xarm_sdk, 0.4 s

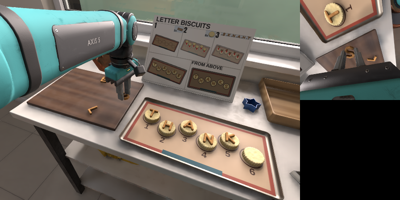R 612 53 81, 0 0 -100, -97 25 0, 27. Camera 204 -164 448, 73 21 -65, 32 -95 4
arm.set_servo_cartesian([612.3, 53.0, 81.2, 179.9, 0.1, -104.4])
arm.set_gripper_position(205)

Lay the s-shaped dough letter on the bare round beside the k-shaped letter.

arm.set_servo_cartesian([608.6, 24.7, 88.3, 179.9, 0.0, -109.6])
arm.set_gripper_position(175)
